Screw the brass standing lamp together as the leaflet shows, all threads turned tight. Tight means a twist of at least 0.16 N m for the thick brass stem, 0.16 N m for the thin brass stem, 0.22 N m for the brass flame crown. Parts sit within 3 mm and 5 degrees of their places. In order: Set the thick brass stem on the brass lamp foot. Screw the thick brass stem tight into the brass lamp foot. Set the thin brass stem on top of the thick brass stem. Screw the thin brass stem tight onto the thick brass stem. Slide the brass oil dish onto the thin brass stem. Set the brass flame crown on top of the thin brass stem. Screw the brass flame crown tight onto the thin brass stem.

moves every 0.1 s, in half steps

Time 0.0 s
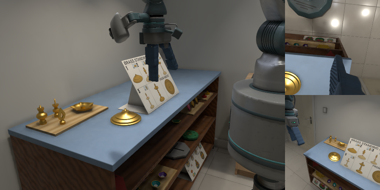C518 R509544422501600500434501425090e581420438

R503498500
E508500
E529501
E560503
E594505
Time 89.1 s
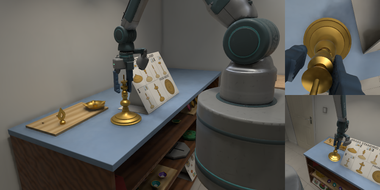C518 R480577505500600500589500545042e527440464

hold
hold
R503498499500502500486
hold
hold
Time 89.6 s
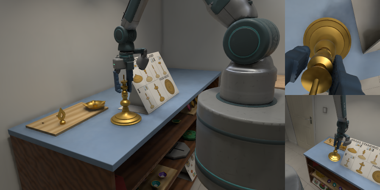C518 R480577505500600500589500545031e527440464

hold
R504496497500506500500
R504496493500536500500
R505496489500570500500
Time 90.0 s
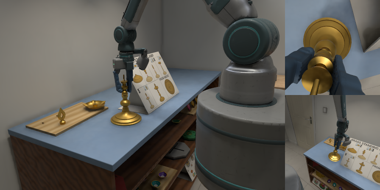C518 R480577505500600500591500541031e527440464

R504496484500598500500
R502496482500610502500
R499496482498614502500
R495496483498616500500
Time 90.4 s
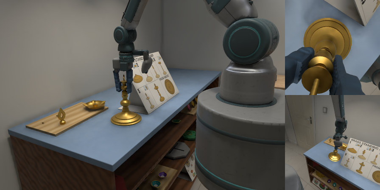C518 R480577501500600501593500464031e527439462

R493496483498616501500
R491496487498616501500
R489496489499616501500
R487496491499616502500
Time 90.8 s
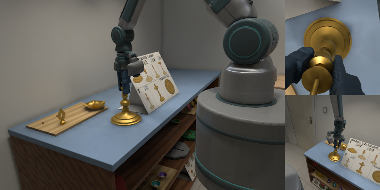C518 R478577499500600500546500411031e526439461

R487496495499616502500
R486496498500618502500
R486496503500618502500
R487496505499616502500
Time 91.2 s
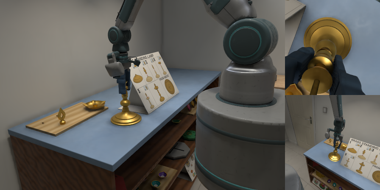C518 R475577499500600501456501410031e524440461

R488496508498616501500
R490496510498616501500
R494496513499618502500
R497496514501616503500
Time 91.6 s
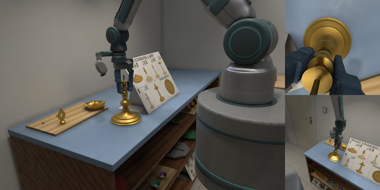C518 R473577501501600500408501462031e523442463

R500496513502606501500
R503496510502590500500
R503496506500556502500
R502496501500524502500
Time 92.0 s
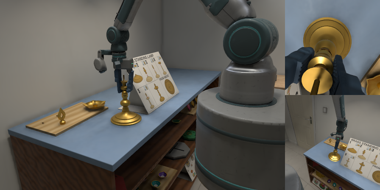C518 R473577504500600500405500533031e523443464

hold
R501496497
R501496497500498500511
R501496497500500500500
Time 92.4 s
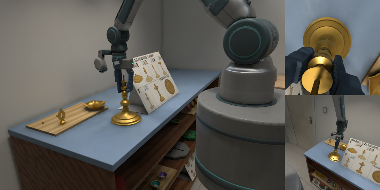C518 R473577504500600500406500535031e523443464

R500496496500496500500
R498496494500472500500
R495496491500442500500
R495498485501412502500
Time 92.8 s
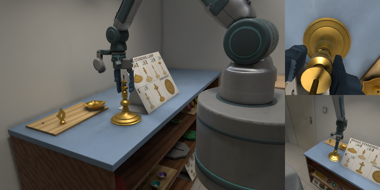C518 R472577504500600500401501516042e523443463

R499498480500392500500
R504498478502384500500
R510498480502382500500
R516498483500382500500
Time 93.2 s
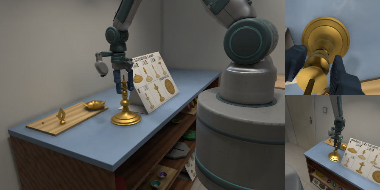C518 R472577500500600501419500441042e523441461

R518496486500382500500
R520498490500382500500
R522498494501382497500
R525498498501382497500
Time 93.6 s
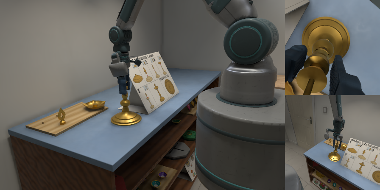C518 R476577498500600500490500400042e525440460

R522496502500382500500
R521496506500382500500
R519498513501382498500
R517498515501382498500
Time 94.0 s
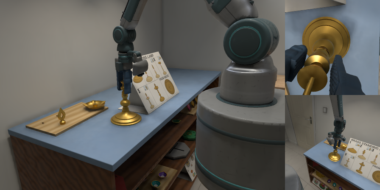C518 R480577499500600500560500420042e527439461

R514498518501382499500
R508496519500382500500
R502498519500384500500
R497498517502390500500
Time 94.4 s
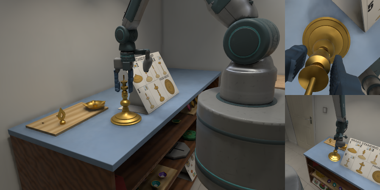C518 R482577503500600499600500501042e528439463

R494498512502406500500
R495498505502442500500
R499498502500478500500
hold
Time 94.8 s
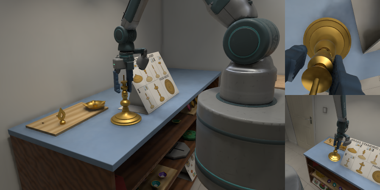C518 R481577505500600500589500545042e527440464

hold
R501498498502500501486
hold
R501498498500500500500
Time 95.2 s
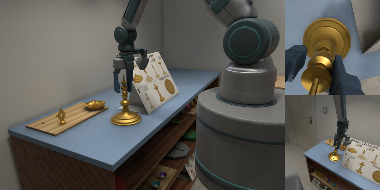C518 R481577505500600500589500545042e527440464

hold
R504498497500506500500
R504498493500536500500
R505498489499570502496
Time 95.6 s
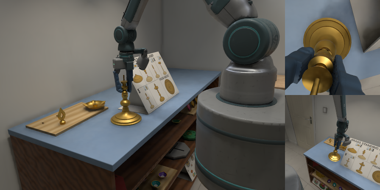C518 R481577504500600500593500536031e527440464

R504498484499598502500
R502498482500610500500
R499498482498614500500
R495498483498616500500
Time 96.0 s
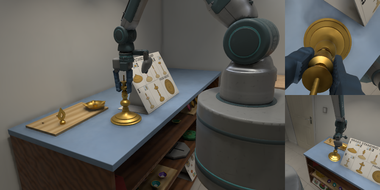C518 R481577502500600501596500473031e527439462

R492498484498616501500
R488498486498616501500
R489498489499616501500
R487498491499616502500
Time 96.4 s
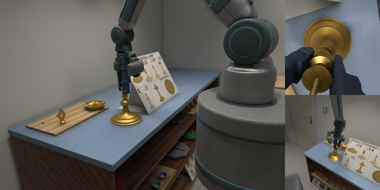C518 R478577499501600501536500407031e526439461

R485498494499616502500
R484498497500616502500
R486498503500616502500
R487498505499616502500
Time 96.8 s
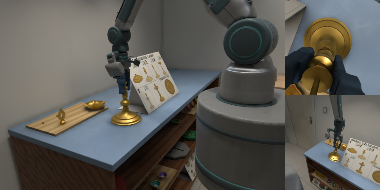C518 R475577499501600500456501410031e524441461

R488498508499618503500
R490498510500618503500
R493498512500616503500
R497498514501614503500
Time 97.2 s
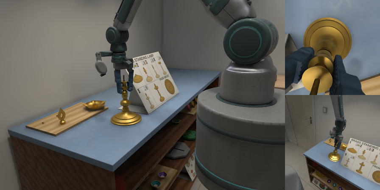C518 R473577502501600500408501462031e523442463

R500498513501608502500
R503498510500592502500
R503498506500556502500
R502498499501522502500
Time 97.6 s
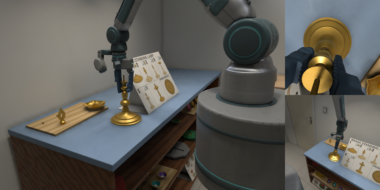C518 R473577504501600500405501533031e523443464

hold
hold
R501498497500500500500
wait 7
R501498497500500500511
hold
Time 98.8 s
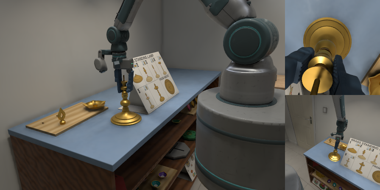C518 R473577505501600500406501535031e523443464

R500498496501496502500
R498498494501472502500
R495496491500442500500
R494496485502412499500
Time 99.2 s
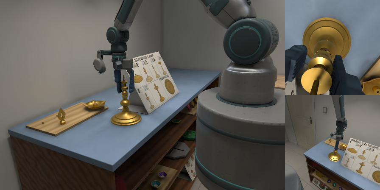C518 R472577504500600500401500516042e523443464

R497498480502394500500
R504498478500384500500
R510498480500382500500
R516498483500382500500
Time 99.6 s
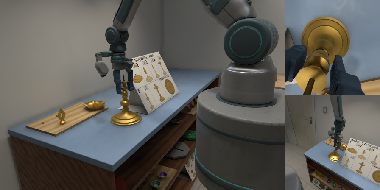C518 R472577500500600500414500449042e523442461

R518498486500382500500
R520496490501382499500
R522496494502382499500
R525498498499382498500
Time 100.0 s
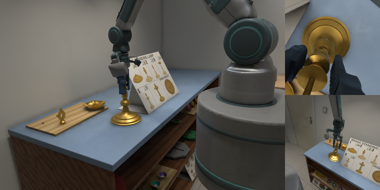C518 R475577498500600501480501402042e525440460

R522498502500382498500
R521498506500382500500
R520498511502382501500
R517498515503382499500
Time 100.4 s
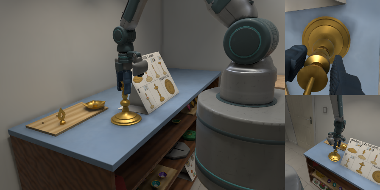C518 R480577499499600500568501427042e527439461

R514496518501382499500
R508496519502382499500
R504498520502384499500
R497498517502390500500
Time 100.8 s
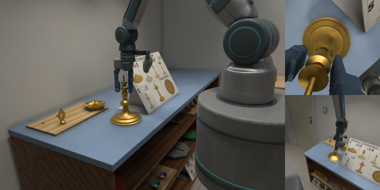C518 R482577503500600500600500501042e528439463

R492498512500406500500
R494498507500442500500
R499498502
hold
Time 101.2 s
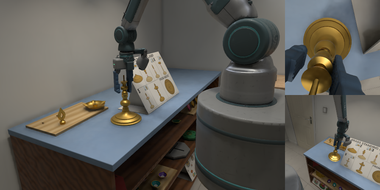C518 R480577505500600500589500545042e527440464

hold
R501498498500500500486
hold
hold
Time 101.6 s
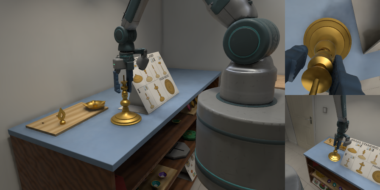C518 R480577505500600500589500545034e527440464

hold
hold
hold
R504498496500520500496
R505498489500554500500
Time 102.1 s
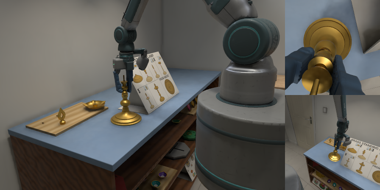C518 R480577505500600500591500541031e527440464

R505498485500584500500
R503498482500604500500
R501498480498612500500
R497498480498616500500
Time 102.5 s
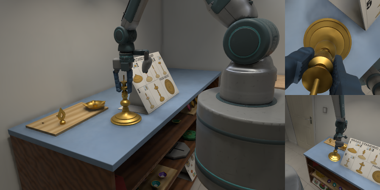C518 R481577502500600501596500473031e527439462

R493498481498616501500
R491498482498616501500
R489498486498616501500
R486498489499616502500
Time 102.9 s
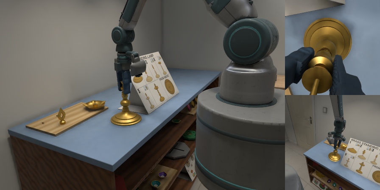C518 R479577500500600501555500416031e526439461

R484498492499616502500
R485498496499616502500
R484498499498616502500
R484498502498616502500
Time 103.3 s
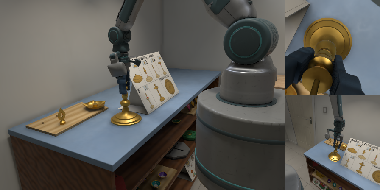C518 R475577499501600500465501406031e524441461

R487498505499616503500
R488498507499616503500
R491498511500616503500
R494498513501616503500
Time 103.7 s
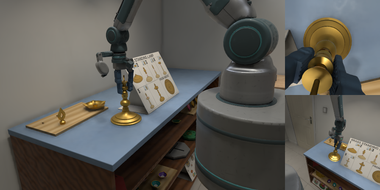C518 R473577501501600500408501462031e523442462

R499498513501612503500
R502498513500602502500
R502498508500576502500
R502496502500538502500
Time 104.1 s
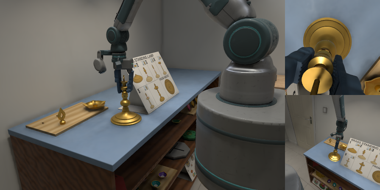C518 R473577504501600500405501530031e523443464

hold
hold
R501498497500500500500
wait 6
R502498499
R502498499500500500511
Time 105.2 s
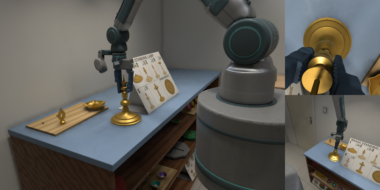C518 R473577504501600500406501535031e523443464

R501498497
R501498497501500502500
R498496494501482502500
R495496493501454502500
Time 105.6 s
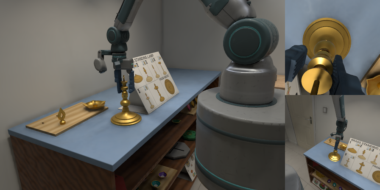C518 R472577504500600500404500527042e523443464

R496496487502422499500
R496498482502398500500
R501498478500386500500
R509498479500384500500
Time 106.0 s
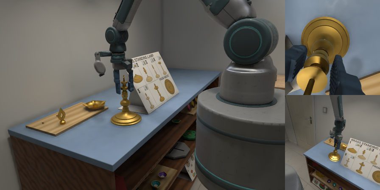C518 R472577500500600500410500457042e523442462

R515498482500382500500
R517498484500382500500
R520498488500382500500
R522496493502382499500
